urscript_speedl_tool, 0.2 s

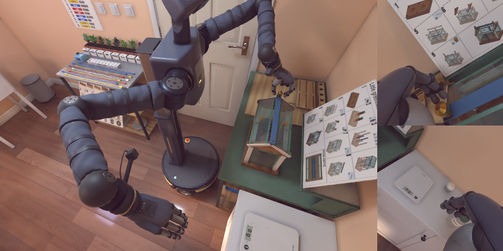R -113 554 112, 0 100 0, 96 0 -26, 96, tips 15 -12 123, 21 106 124, 4 106 125, -13 107 122, -28 104 102. L 403 630 664, 3 100 -3, -95 4 30, 32, tips 15 -23 124, 24 -70 125, 6 -71 125, -10 -40 66, -22 -39 59. Base. Camera 913, -6 79 61, 100 8 0

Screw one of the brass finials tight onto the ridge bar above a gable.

speedl(in_tool([0.000, 0.000, 0.000, 0.00, 0.00, 0.00]), a=5) # right
rq_move(0) # right
set_thumb([0.000, 0.000, 0.000]) # right
set_index([0.000, 0.000, 0.000]) # right
set_middle([0.000, 0.000, 0.000]) # right
set_ring([0.000, 0.000, 0.000]) # right
set_little([0.000, 0.000, 0.000]) # right
speedl(in_tool([0.002, -0.003, 0.001, 0.04, -0.08, -1.91]), a=5) # left
rq_move(169) # left
set_thumb([0.000, 0.000, 0.000]) # left
set_index([0.000, 0.000, 0.000]) # left
set_middle([0.000, 0.000, 0.000]) # left
set_ring([0.000, 0.000, 0.000]) # left
set_little([0.000, 0.000, 0.000]) # left
set_base([0.000, 0.000, 0.00])
